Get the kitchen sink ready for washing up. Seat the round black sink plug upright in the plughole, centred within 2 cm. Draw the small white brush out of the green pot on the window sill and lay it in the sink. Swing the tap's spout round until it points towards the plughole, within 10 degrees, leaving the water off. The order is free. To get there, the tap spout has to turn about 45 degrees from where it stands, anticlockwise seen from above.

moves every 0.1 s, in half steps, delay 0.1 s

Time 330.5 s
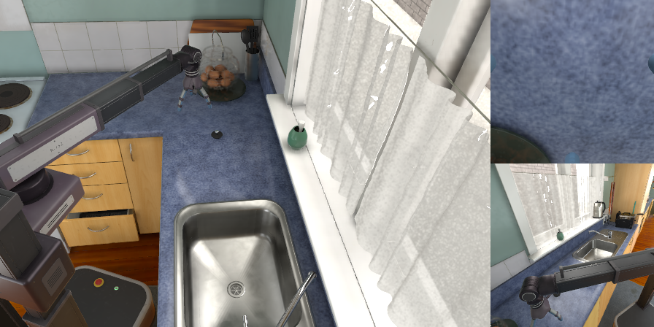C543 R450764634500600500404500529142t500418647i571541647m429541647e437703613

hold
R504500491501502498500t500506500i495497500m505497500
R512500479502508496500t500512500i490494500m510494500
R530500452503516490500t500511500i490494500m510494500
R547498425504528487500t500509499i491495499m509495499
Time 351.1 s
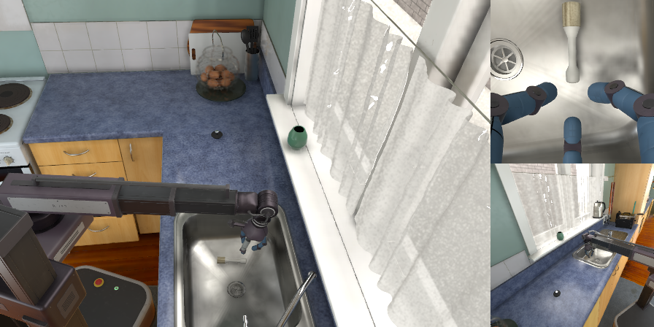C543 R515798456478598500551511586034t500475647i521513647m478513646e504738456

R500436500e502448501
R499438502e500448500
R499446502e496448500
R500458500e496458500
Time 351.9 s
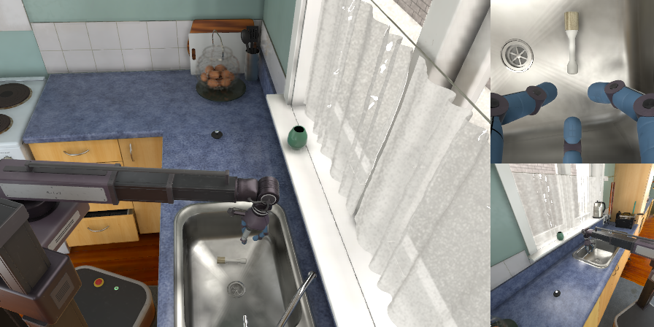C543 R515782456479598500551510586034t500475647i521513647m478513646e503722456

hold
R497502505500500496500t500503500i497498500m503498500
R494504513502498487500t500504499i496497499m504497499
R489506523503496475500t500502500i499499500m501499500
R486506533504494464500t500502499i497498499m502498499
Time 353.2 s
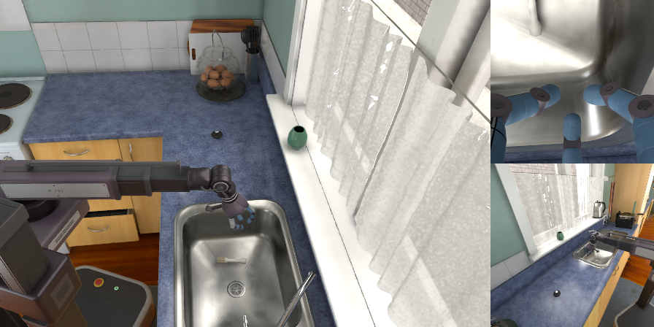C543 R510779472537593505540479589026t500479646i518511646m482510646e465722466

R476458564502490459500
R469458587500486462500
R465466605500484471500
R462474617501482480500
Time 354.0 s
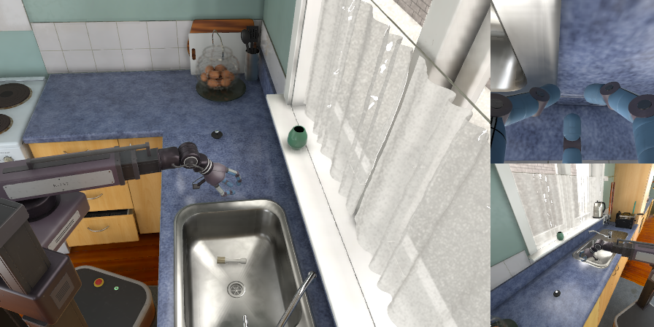C543 R500769507563576517513468594027t500478646i518511647m482510646e438722488

R461502623501480503500
R461502623501480503500
R463502624501478503500
R464500622502478501500
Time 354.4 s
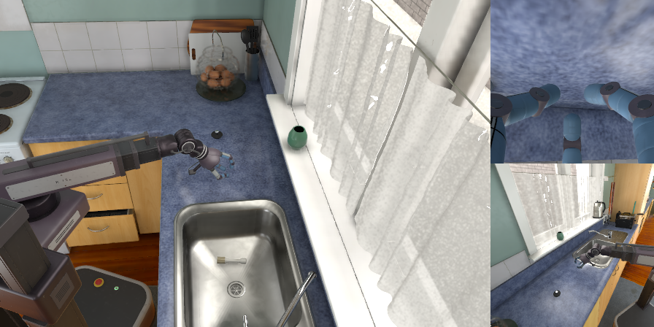C543 R493770530559577524502468595027t500478646i518511647m482511646e434722502

R464498622502478501500
R461498623501478498500
R463498624501478498500
R463498624503478499500
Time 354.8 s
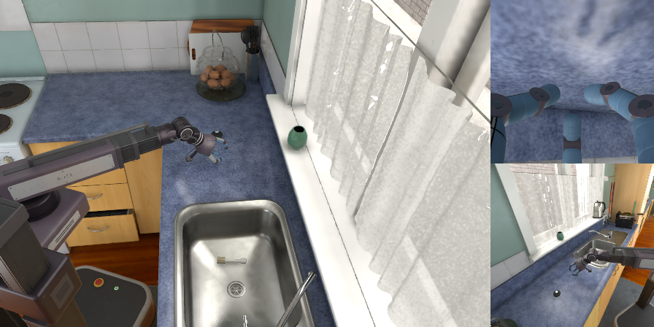C543 R486769553556577533489468594027t500478646i518511647m482511646e431722517

R464496622503478499500
R461496623503478499500
R461494623501478498500
R465494619504480497500
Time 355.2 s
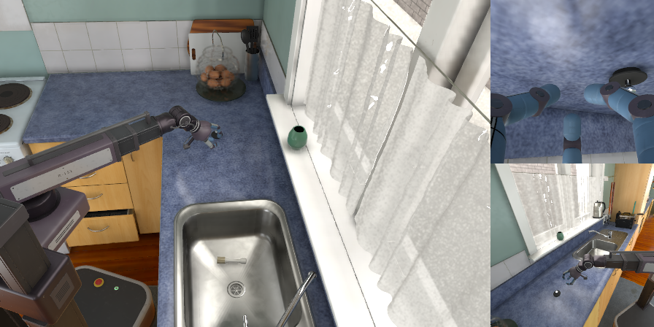C543 R479769575551576541476467591027t500478646i518511647m482511646e428722533

R473496594504484497500
R481498564503490499500
R490498531500494500500
hold
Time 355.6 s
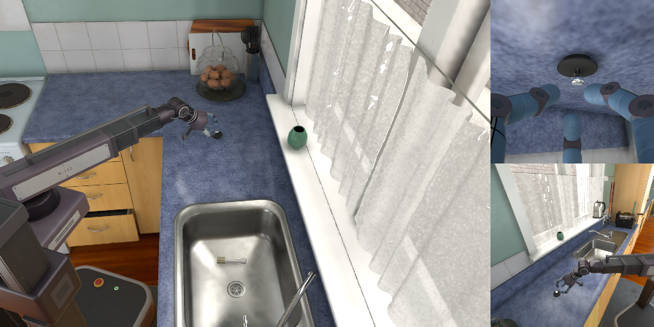C543 R474768592548575546467467588027t500478646i518511647m482511646e426722545

hold
hold
R505504504498500504500
R510510511495500506500
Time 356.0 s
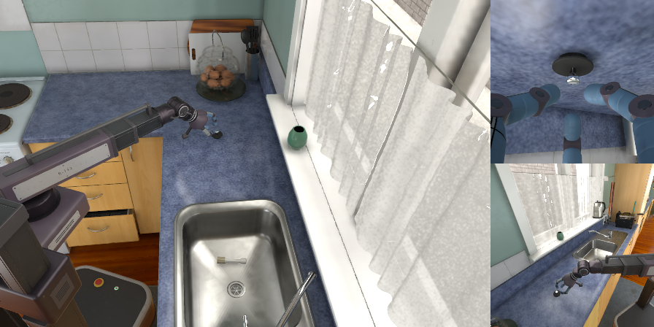C543 R474768592548574546466467588027t500478646i518511647m482511646e426722546

R519518520490500511500
R525524527486500515500
R526526528483500516500
R523526522484500515500
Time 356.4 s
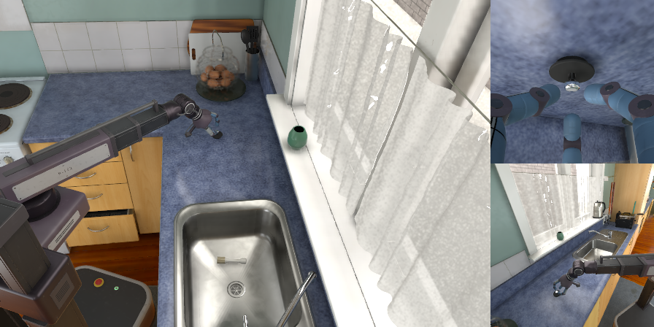C543 R477772596542581541469470590027t500478646i518511647m482511646e431722552

R515522514487500514500
R507520508488500512500
R505516504488500512500
R505512504490500511500
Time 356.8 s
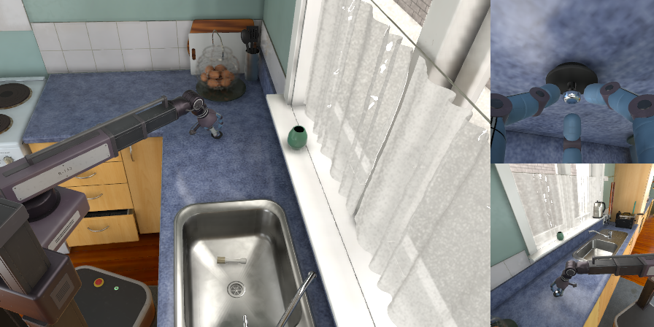C543 R479776598535587534471476593027t500478646i518511647m482511646e439722559

R503508504494500508500
R502506501496500505500
hold
R500502500
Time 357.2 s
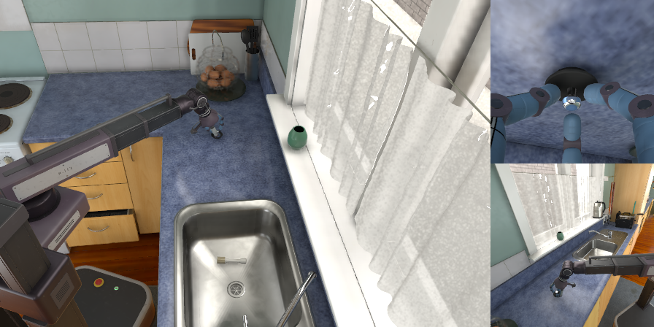C543 R480778599532590530472478593026t500479646i518511647m482511646e442722562

hold
Rt500504501i496497500m504498500
hold
Rt500505500i495497500m504498500
Rt500506500i495497500m504497500
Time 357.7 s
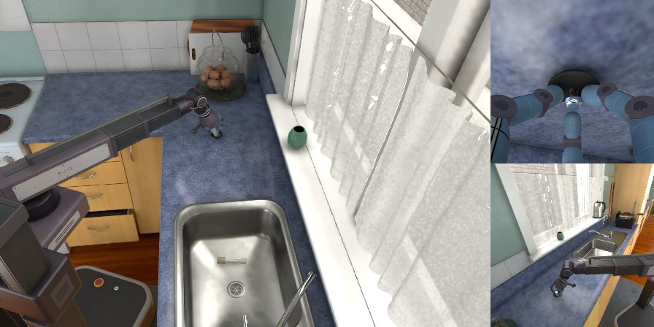C543 R480778598531590530472478594020t500482647i515509647m485509647e442722563

Rt500506500i500499500m504498500
Rt500501500m504497500
Rt500503498i495497497m503498498
Rt500504497i492495496m504497497
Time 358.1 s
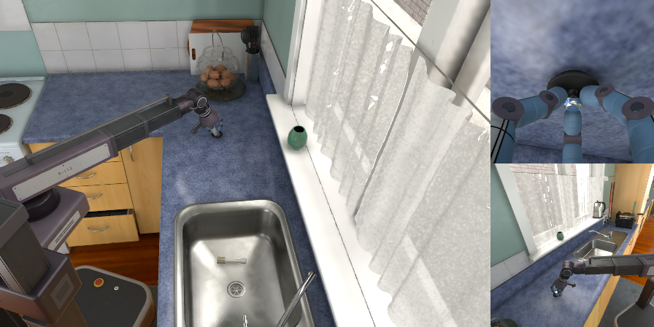C543 R480778598532590530472478594015t500486647i515509647m487508647e442722563

Rt500504498i494496498
hold
Ri496497498
hold
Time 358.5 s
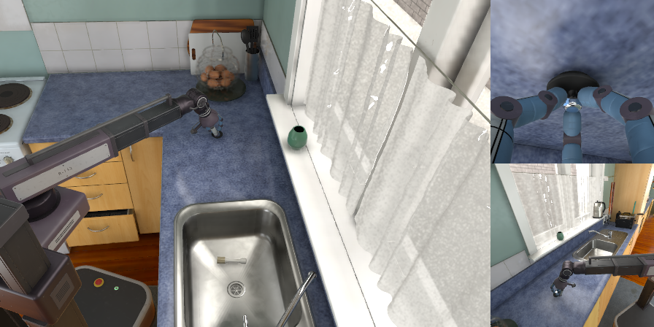C543 R480778599531590530472478594013t500486647i513508647m487507646e442722563

hold
R499494497504500497500
R499488493508500493500
R501474485518500482500
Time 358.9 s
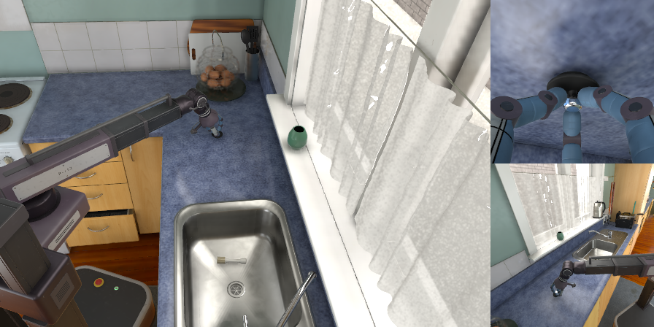C543 R480777598532589531472478593013t500486647i513508647m488507646e442722562

R502462472524500474500
R504456444527504471500
R507456415524510474500
R513466389518516482500
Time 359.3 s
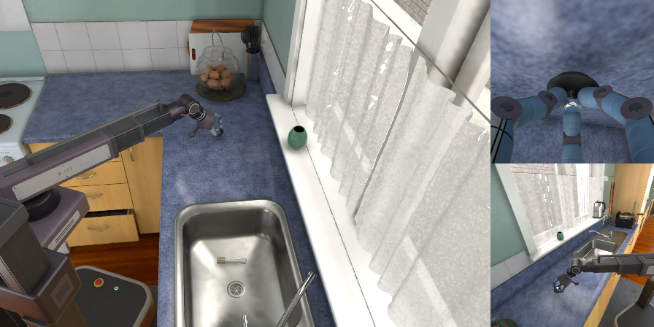C543 R481770592545578543469469590013t500486647i513508647m487507646e435722552

R517476377511518487500
R519486372505520494500
R519494372503520495500
R517496373502520496500
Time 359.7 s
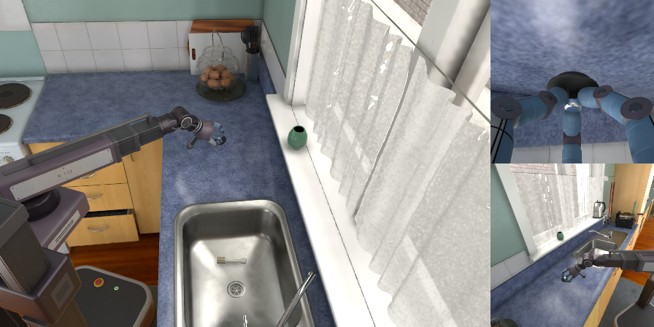C543 R484766570556572542477465591013t500486647i513508647m487507646e430722531

R517498373501520498500t500504498i497497499m503498499
R517498373500520500500
R519498372500522500500
R518498374500522500500
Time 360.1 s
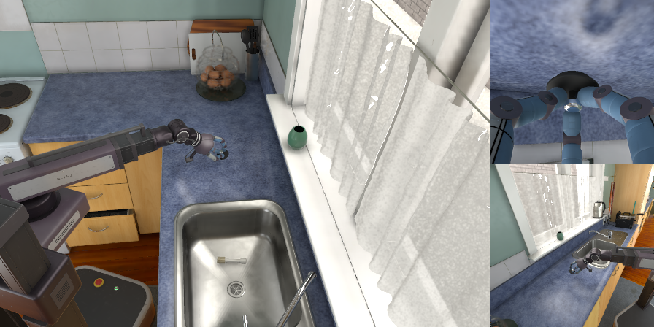C543 R487766549561570536486464592013t500486647i513507647m487507646e428722514

R518498374500522500500
R517498373498522499500
R517500371498522499500
R517500371498522499500
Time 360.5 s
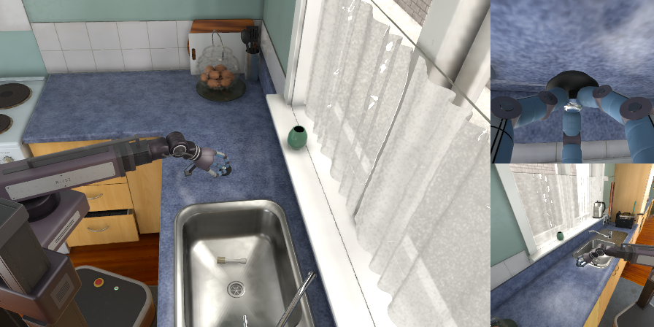C543 R490765522566570527500464593013t500486646i513507647m487507647e427722498

R519500372499524502500m504496497
R518500374499524502500t500505498
R518500374499524502500
R518502374499522502500i496496498m504497498
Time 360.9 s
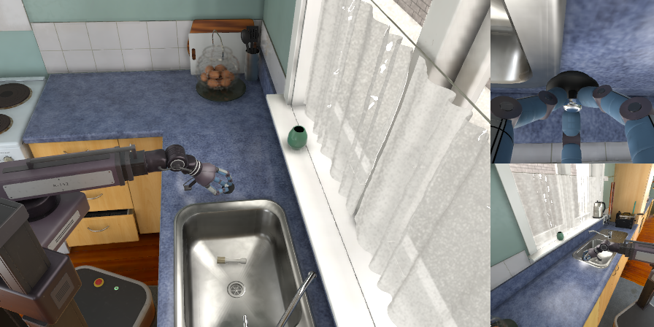C543 R494766499569571517514464592013t500486647i513507647m487506646e427722484

R519504372499522502500
R519506372500522504500
R519508372500524504500
R518510374499524506500
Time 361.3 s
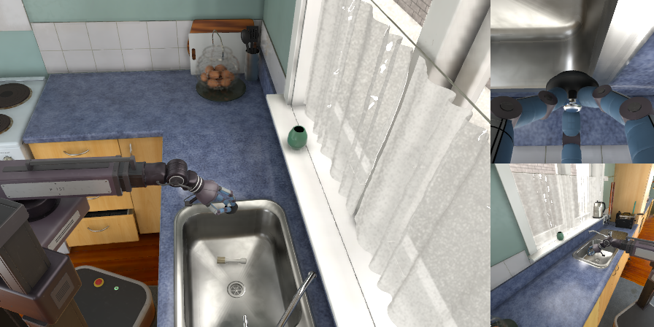C543 R497766478569572509525464590013t500486647i513507647m487506646e429722470

R518512374499524506500
R518512374498522508500
R518512374500522509500
R520512374499522511500
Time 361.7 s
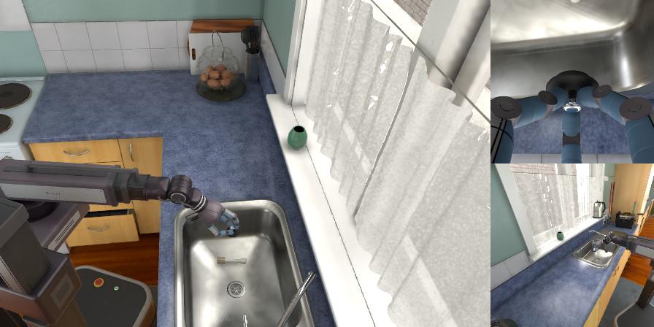C543 R501769451566575498541466585013t500486647i513507647m487506646e434722456

R518512378498522508500
R515508403498518508500
R510504434498514504500
R505502467
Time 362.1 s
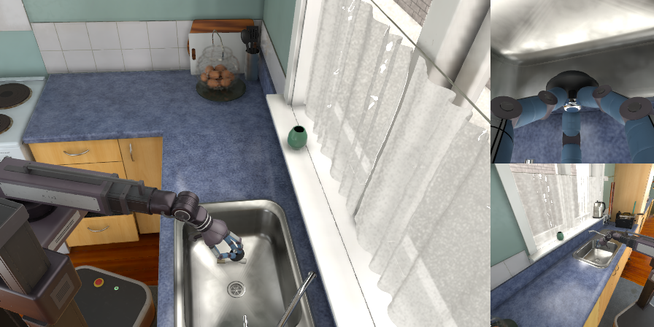C543 R503770432562578491552468579013t500486647i513507647m487506646e441722442

hold
hold
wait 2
R500506500500500500500e502506501
R500518500e502518501
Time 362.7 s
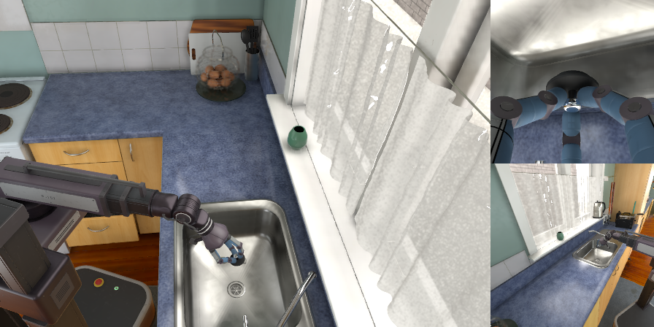C543 R504771428561579489555469578013t500486647i513507647m487506646e442722439

R500534500e502534501
R500548500e502544501
R500560500e506552501
R500568500e509554500
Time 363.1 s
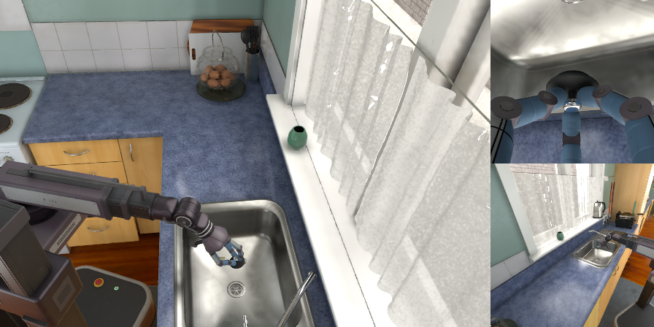C543 R504776428561579489555469578013t500486647i513507647m487506646e442727439

R500564500e506554501
R500562500e504552500
R499562502e502552501
R500560500e502552501
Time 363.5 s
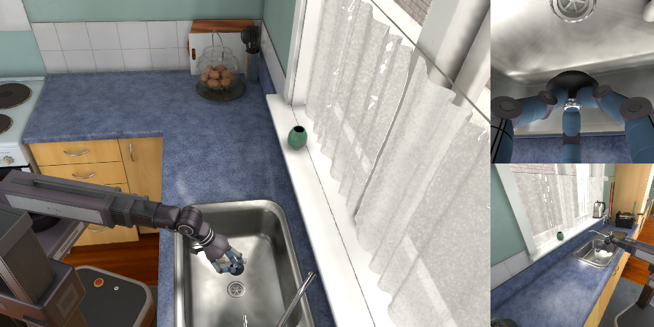C543 R504786428559580489555470578013t500486647i513507647m487506646e443737439

R500562500e502552501
R500560500e502552501
R500562500e502552501
R500560500e502552501
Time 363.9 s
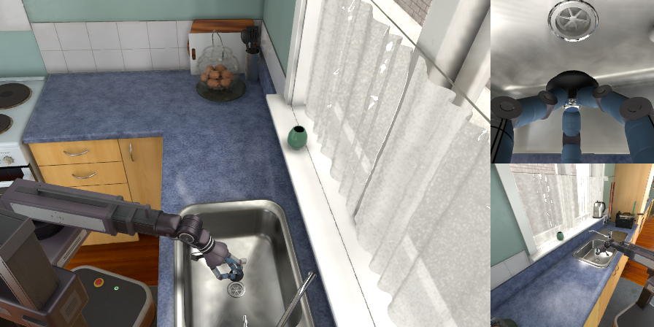C543 R504796428559580489555470578013t500486647i513507647m487506646e443747439

R500560500e502552501
R500554500e497552501
R500544500e495548502
R500528500e495532502
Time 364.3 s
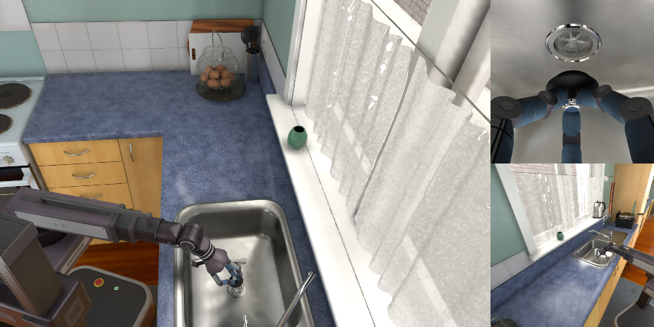C543 R504806428559580489555470578013t500486647i513507647m487507646e443757439

Re497512501
R500500500
hold
hold
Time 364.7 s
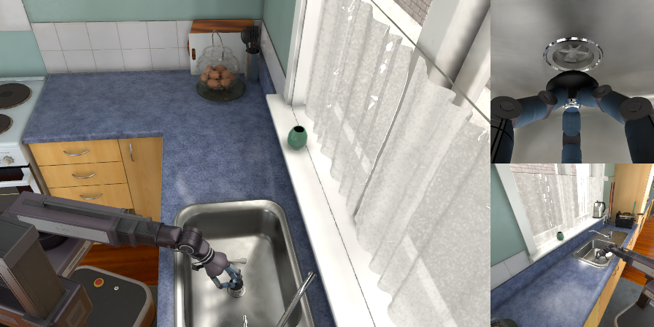C543 R504810428561579489555469578013t500486647i513507647m487507646e442761440

hold
R502502501501500503500
R502506501501500507500
R504514500503500512500
R507518499503500517500
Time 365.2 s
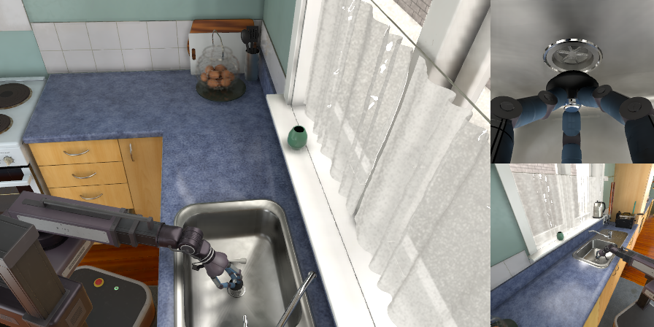C543 R504810428559580489555470578013t500486647i513507647m487507646e443761439

R509520500503500517500
R507520499503500517500
R504516500502500514500
R505514498503500512500
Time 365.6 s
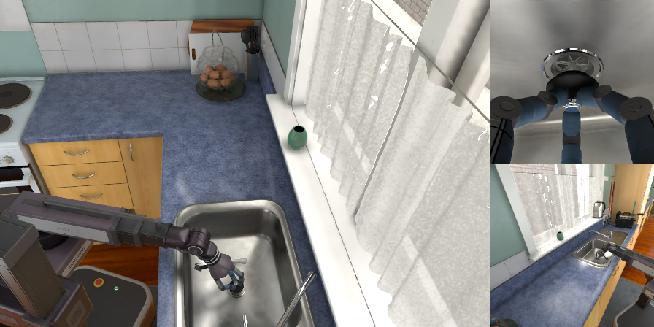C543 R505814428550586491558475577013t500486647i513507647m487507646e449761438

R504510500502500510500
R503508499
hold
hold
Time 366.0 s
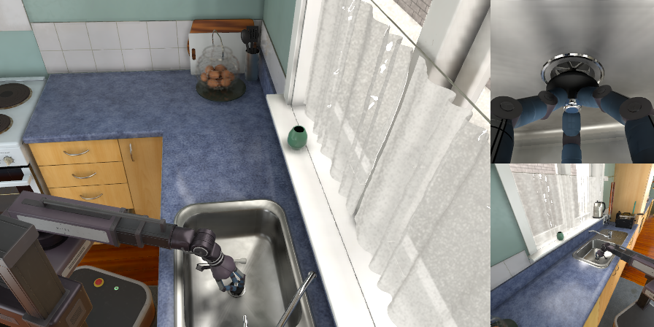C543 R506816428545589492560477577013t500486646i512507647m487507646e453761437

hold
R502500501t500503499i498496499m503497499
Rt500501500i499499500m501499500
R502498501499500497500t500499500i501500500m499500500
R500496500t500498500i501501500m499501500
R500494500498500495500t500498500i502501500m498501500
R500494500498500495500t500498500i502502500m498501500
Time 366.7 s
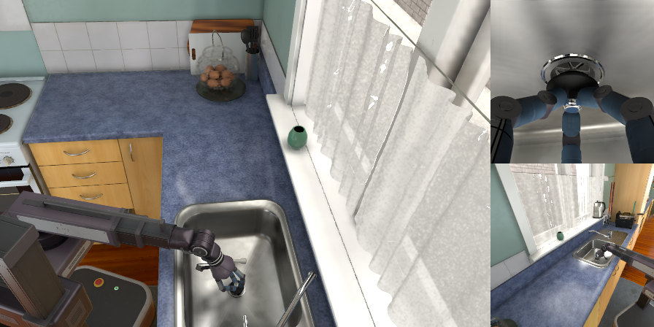C543 R506816428546588491559477577015t500485647i513508647m486507646e453761438

Rt500495500i505503500m496503500
R500498500t500495500
hold
Ri501500500
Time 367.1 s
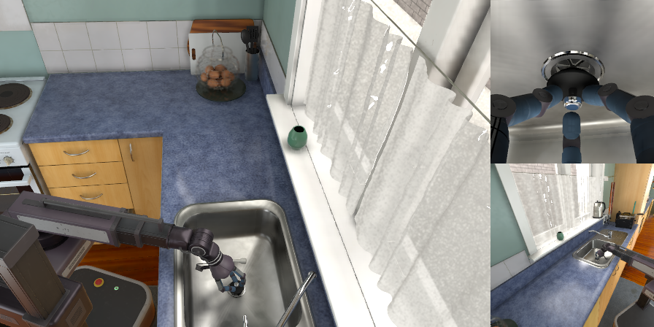C543 R506815428548587491559476577024t500480647i517511647m483509646e451761438

hold
R500498500
R500492500
R500482500e498484499
R500470500e498470499
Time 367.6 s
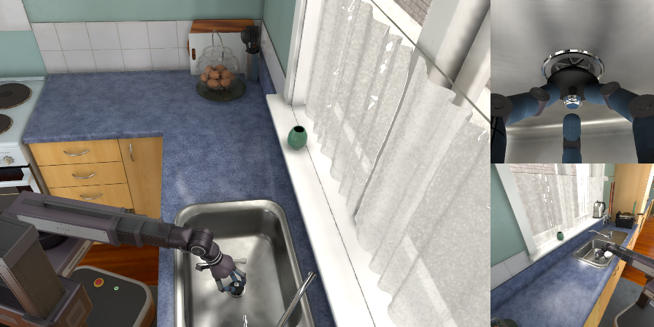C543 R506814428548587491559476577027t500478647i519511647m482510646e451761438

R500456500e498458499
R500444500e496450500
R500434500e491446500
R500434500e491446500
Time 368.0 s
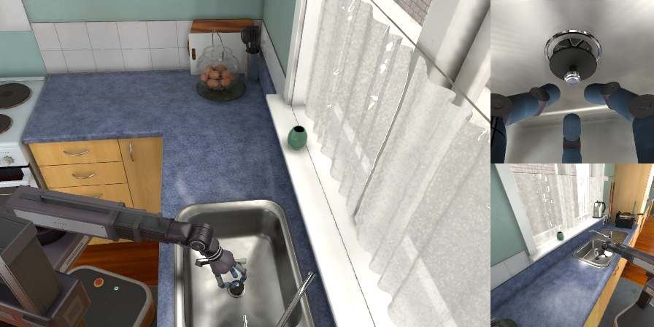C543 R506806428549587491559476577027t500478647i519511647m482510646e451754438

R500434500e493448501
R500438500e497448501
R500436500e497448501
R500438500e498448499
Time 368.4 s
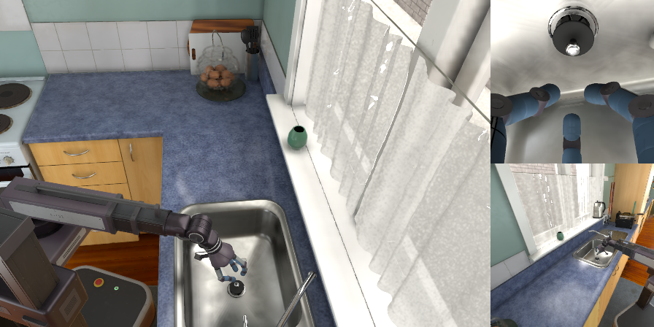C543 R506796428550586490558475577027t500478647i519511647m482510646e450744438

R500436500e497448501
R500438500e498448499
R500438500e498448499
R500440500e500448500
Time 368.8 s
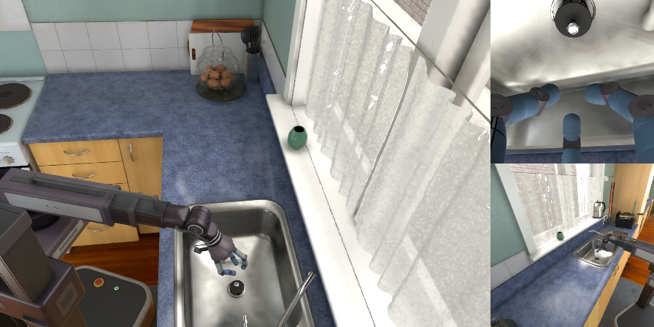C543 R506787428550586490558475577027t500478647i519511647m482510646e450734438

R500438500e497448501
R500438500e497448501
R500440500e500448500
R500448500e504448500
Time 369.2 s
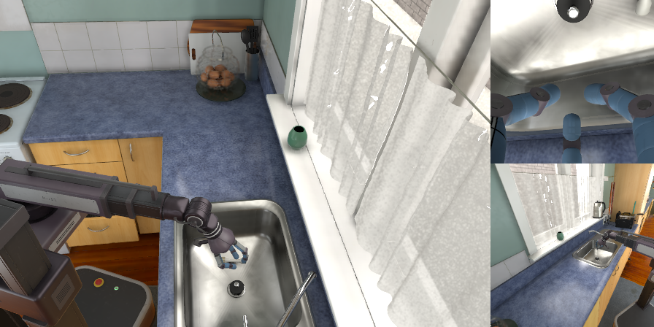C543 R506776427550586490558475577027t500478647i519511647m482510646e450724438

R500460500e505456498
R500476500e504474500
hold
hold
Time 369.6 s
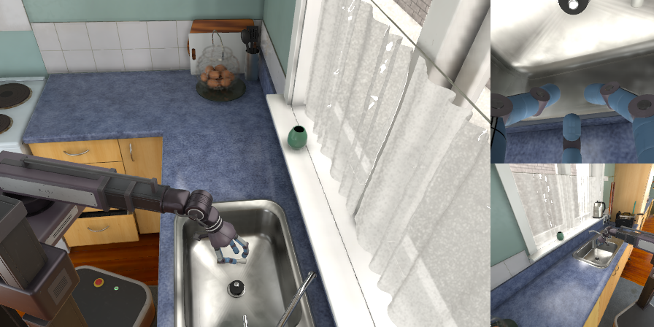C543 R506769427548587491559476577027t500478647i519511647m482510646e451716438

R502500501501502498500m500501500
R507498495502504496500t500494500i505503500m495503500
R515494483502510492500t500489500i510506500m490506500
R529486463504518487500
R542480445505528480500t500494500
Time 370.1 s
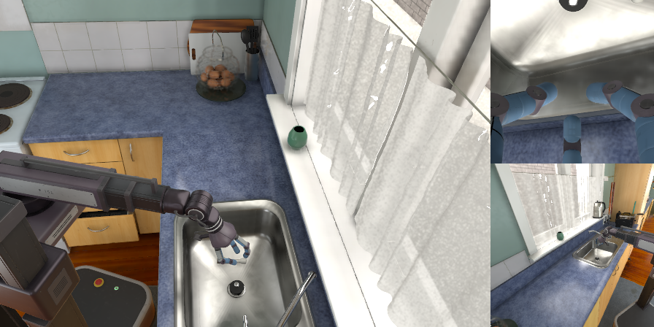C543 R507769426550586490560474576036t500473647i522513647m478513646e452716437

R549474435508532475500
R552472434508534473500
R550468433509532471500
R552466432509532471500
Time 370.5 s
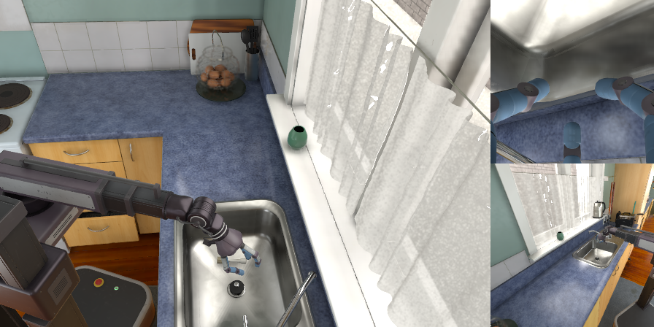C543 R514765417558580485568464564049t500467647i528516647m472516646e455716431

R552464432512530470500
R552464432512530470500
R554462433515528469500
R557462432515528469500
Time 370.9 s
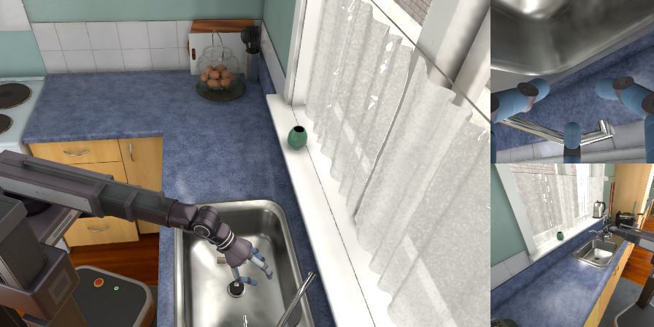C543 R524759404568570477571447547050t500467647i528517647m472516646e459716424

R562464430516526472500
R568470433514524476500
R569494444512516493500
R563520461512508508500
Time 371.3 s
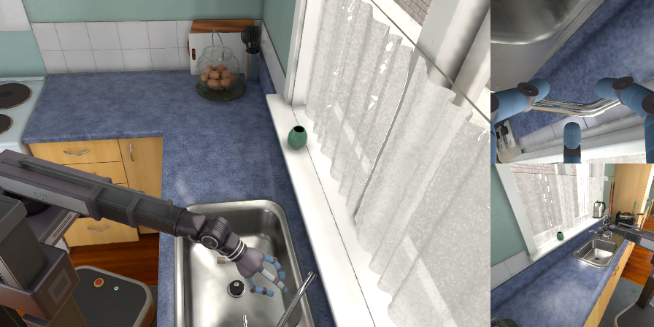C543 R535752392575560471566431529050t500467647i528517647m472516646e466716416

R548538479510502520500
R532538489509500522500
R516530494507500519500
R508520497
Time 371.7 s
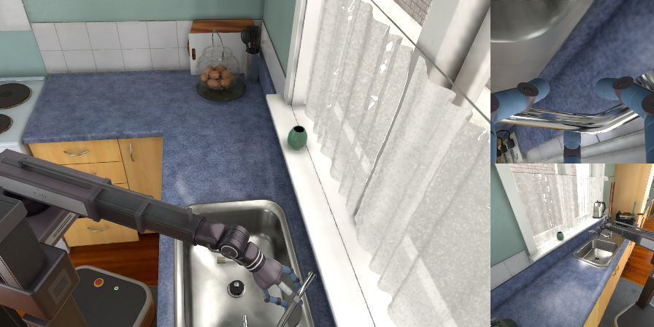C543 R546757385569567472572434520050t500467647i528517647m471517647e480716410

R504510500502500505500
hold
hold
hold
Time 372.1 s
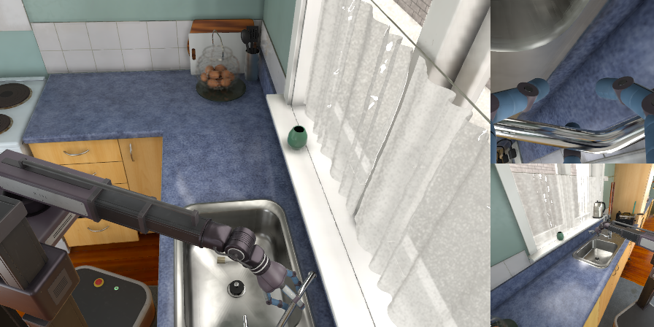C543 R547759384566570473575437519050t500467647i528517647m471517647e483716409

hold
R497500501500498500500
R493500505497496501500
R484500510497492501500
R474498517495490502500
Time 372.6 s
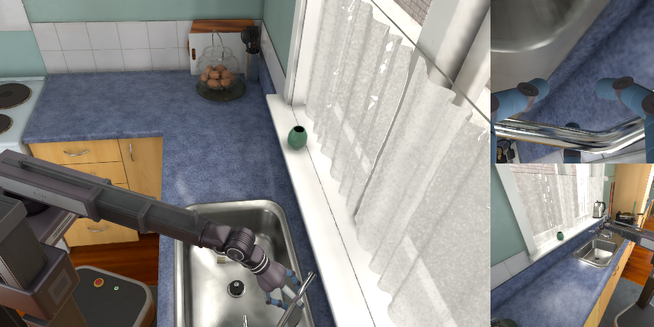C543 R546759385566571474575437520050t500467647i528517647m471517647e482716409

R464498520495484502500
R455498525495480502500
R446498525497476501500
R439498526496474500500
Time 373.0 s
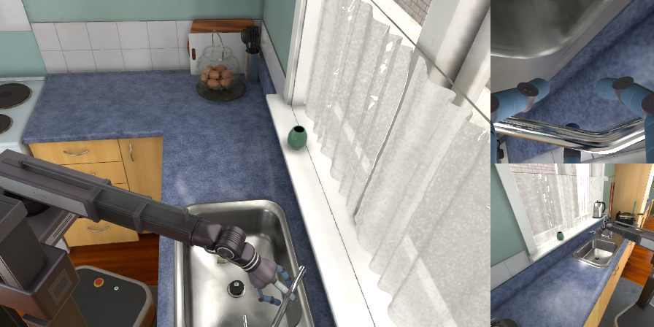C543 R540759389568571479573439530051t500467647i528517647m470517647e476716410

R433498524495472502500m502499500
R432500521495470502500
R432500516495470502500
R430500513495472502500m503499499
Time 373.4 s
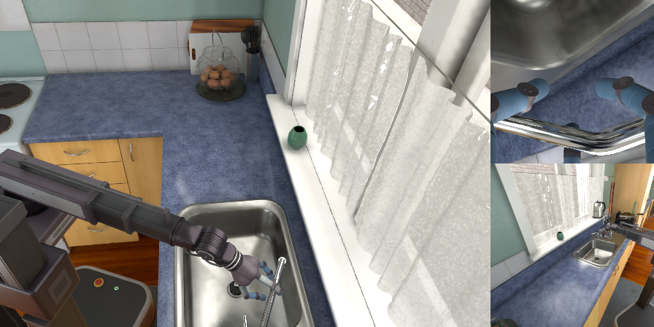C543 R528759393570571489567441545051t500467647i528517647m470517647e464716409

R429498510494472499500m503498499
R429498506494472499500
R431498500494472499500m503498499
R436500498496474500500
